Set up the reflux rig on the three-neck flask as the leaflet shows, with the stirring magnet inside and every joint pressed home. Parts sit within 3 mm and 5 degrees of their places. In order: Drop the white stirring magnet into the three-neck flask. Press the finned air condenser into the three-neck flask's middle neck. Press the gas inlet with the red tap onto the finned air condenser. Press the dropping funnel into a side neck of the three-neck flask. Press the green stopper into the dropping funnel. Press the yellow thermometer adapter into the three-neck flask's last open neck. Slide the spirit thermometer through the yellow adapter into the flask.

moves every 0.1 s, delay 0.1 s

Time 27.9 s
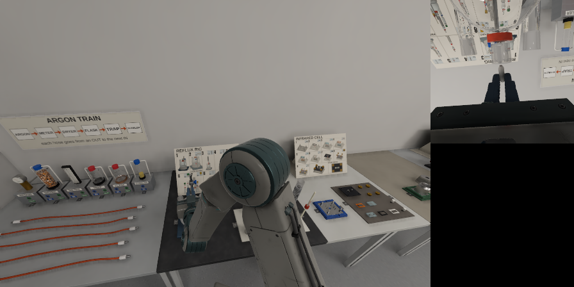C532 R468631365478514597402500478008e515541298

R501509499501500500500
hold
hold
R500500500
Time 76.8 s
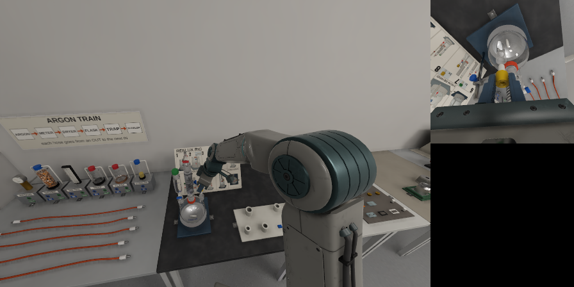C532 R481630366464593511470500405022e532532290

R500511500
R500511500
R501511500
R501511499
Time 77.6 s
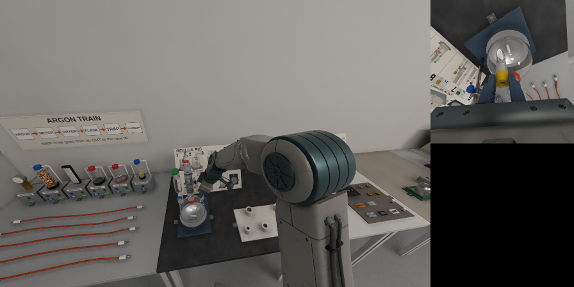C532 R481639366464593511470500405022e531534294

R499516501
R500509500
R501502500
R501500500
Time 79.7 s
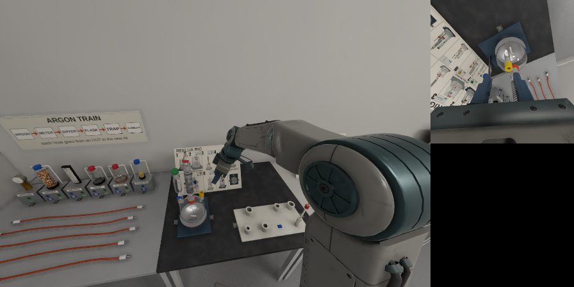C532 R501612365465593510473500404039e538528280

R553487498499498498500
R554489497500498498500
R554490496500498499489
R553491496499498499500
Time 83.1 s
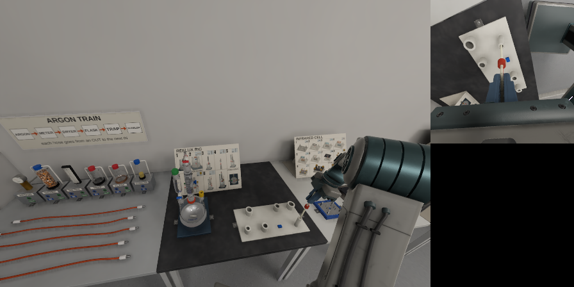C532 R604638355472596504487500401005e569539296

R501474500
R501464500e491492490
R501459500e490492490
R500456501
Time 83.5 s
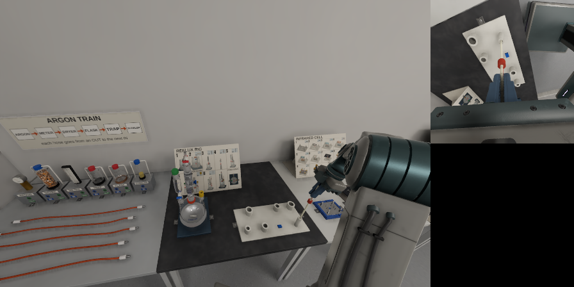C532 R604626355473596504487500401005e567537293

R498455501
R490454501
R479455503
R468460505
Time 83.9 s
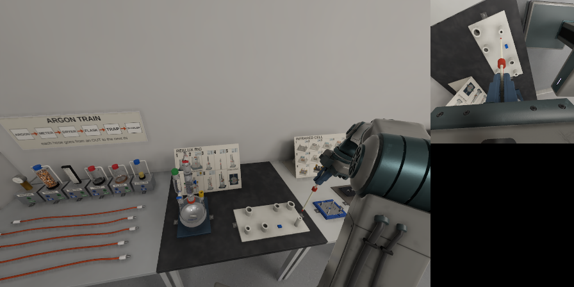C532 R601607355473596504487500401005e562533288

R460466506
R455472505
R453475505
R452478505
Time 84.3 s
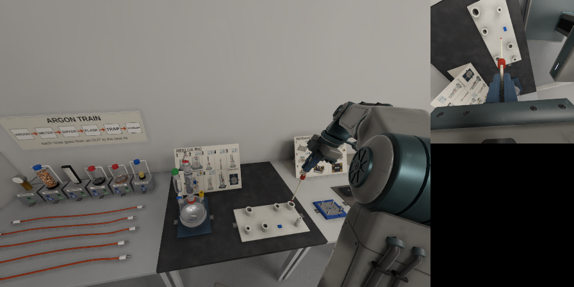C532 R583592357474596504487500401005e555529281

R451479505
R451481504
R451481504
R450483505
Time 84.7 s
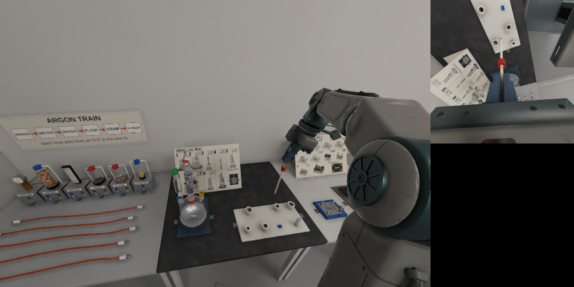C532 R559582360474596504487500401005e548526274

R449483505
R449484504500500500500
R449485503
R449487503
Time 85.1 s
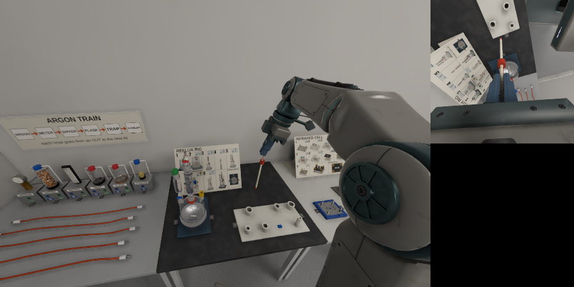C532 R540576361474596504487500401005e545526273

R449487504500500500500
R448489504
R447491503
R447494503500499500500
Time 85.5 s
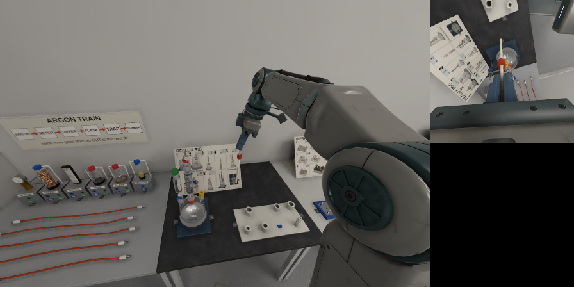C532 R517571363474597504487500401005e542526274

R448496503
R448502503500500500500
R448508503
R453517503500500500500
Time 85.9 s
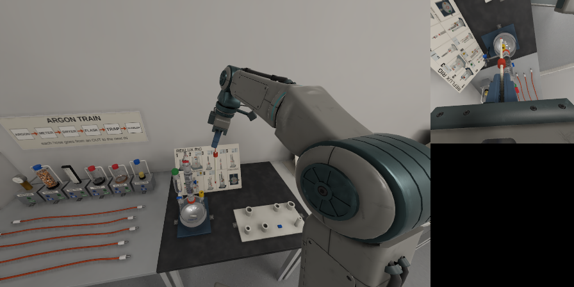C532 R491571365475597503488500401005e535529281

R462524502
R476525501
R489521500
R497512500
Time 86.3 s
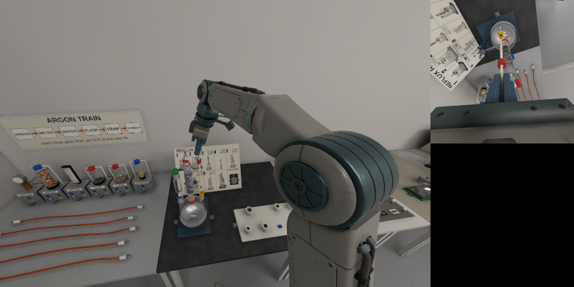C532 R480580365475597503488500401005e532530284

R500504500
hold
hold
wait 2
R502508500
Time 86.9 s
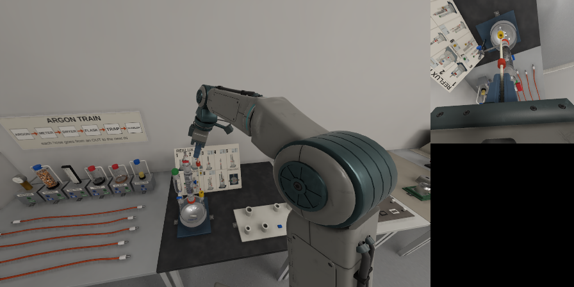C532 R480582365474597503488500401005e532530284

R503517499
R503521499
R501521499
R500523499
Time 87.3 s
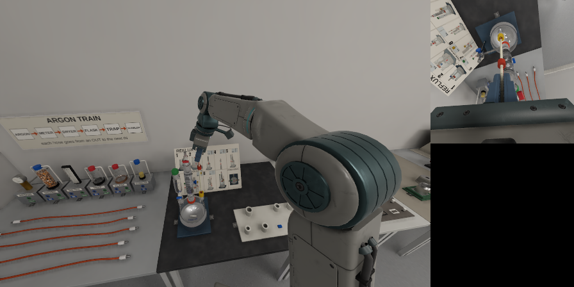C532 R480588365474597503488500401005e533530284

R500526500
R501528500
R501528499e496501501
R500527499
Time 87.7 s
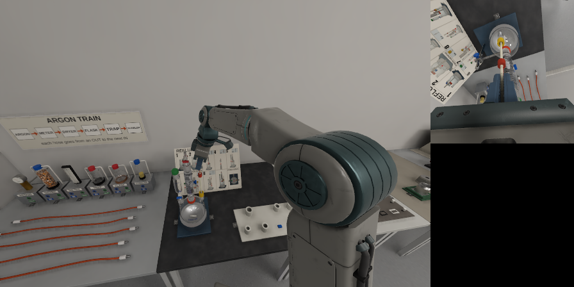C532 R480600365474597503488500401005e532530285

R500527499
R501528500
R501528500
R500527499
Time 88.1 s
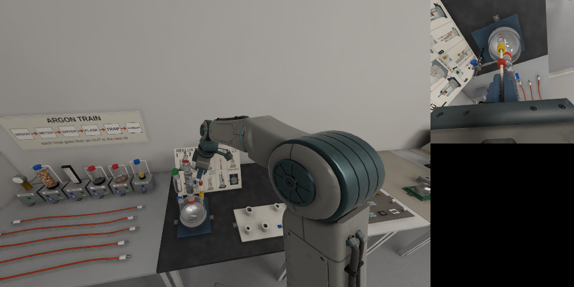C532 R480613365474596504488500401005e531532288

R500525499
R501521499
R501515500
R501507500500501499500
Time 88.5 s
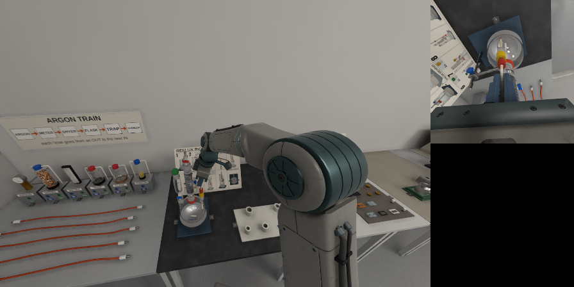C532 R480623365474596504488501401005e530533290

hold
hold
R501501500
R500500500500500500517
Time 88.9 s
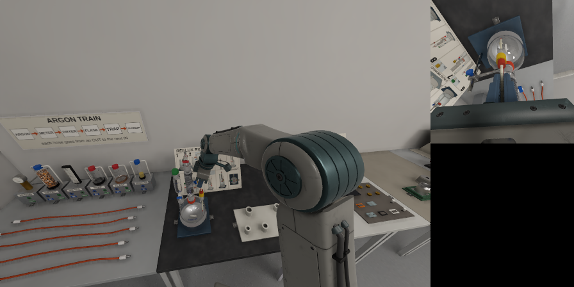C532 R480624365474597504487501401005e530533291

hold
hold
hold
R502499500
R511496499
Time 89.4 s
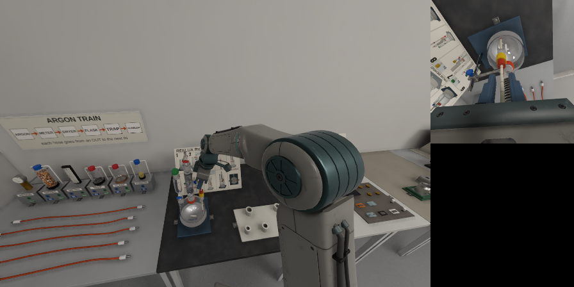C532 R480624365474597504487501401022e530533290

R523492497
R533487493
R539484488500500500540
R540483481499500500540
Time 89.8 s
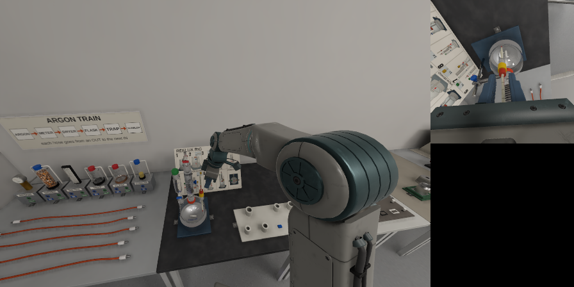C532 R491620363474597504487501401022e534531286

R539482476500500500540
R536483475500500499540
R533484476500500499540
R527488482499499500513
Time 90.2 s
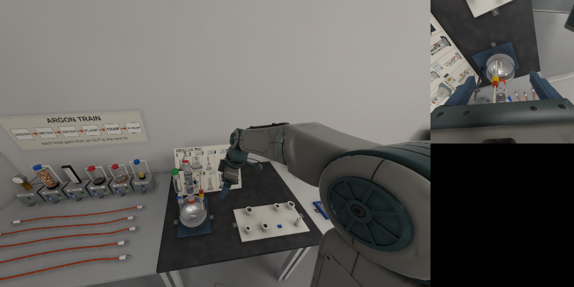C532 R507613353475597505487501401107e539526272

R519492489
R510496496
hold
hold
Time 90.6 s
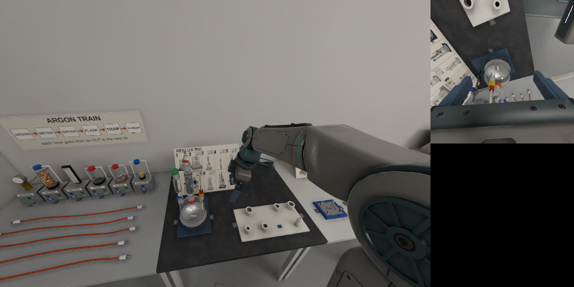C532 R514609349474597504488501401110e541525265

hold
hold
hold
hold
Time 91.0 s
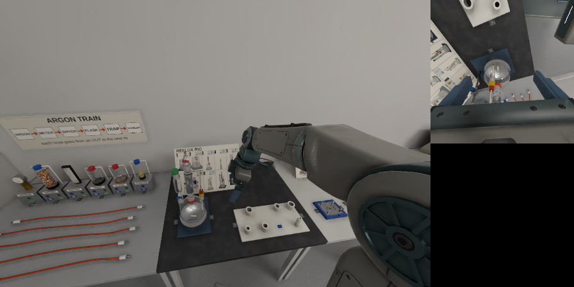C532 R514610349475597504488501401110e541525265

hold
hold
hold
hold
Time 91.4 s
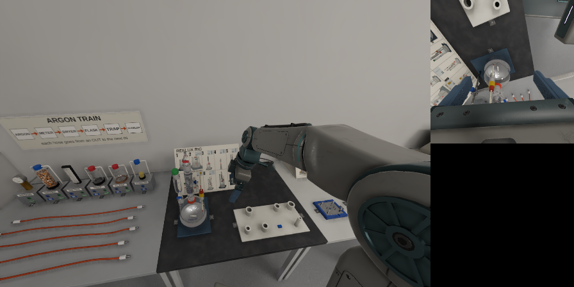C532 R514610349475597504488501401110e541525265

done
